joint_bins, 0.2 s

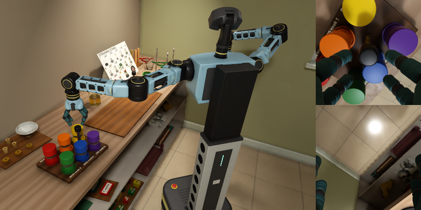R joints -23 127 28 122 119 -73 -47, 394 -263 284, 0 0 -100, 0 100 0, 112, tips 19 -66 131, 19 66 131, -19 66 131, -19 -66 131. L joints 94 127 -91 66 -93 91 -160, 53 751 207, 0 0 -100, -16 -99 0, 39, tips 19 28 131, 19 -27 131, -19 -28 131, -19 28 131. Torso joints 743. Base. Camera -1014 711 927, 81 -29 -51, -30 -95 6

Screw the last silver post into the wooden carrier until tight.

124 131 130 125 129 129 128 255 128 128 128 128 128 128 128 128 128 128 128 128 128 125 127 125 128 128 128 90 128 128 128 128 128 128 128 128 128 128 128 128 128 138 135 128
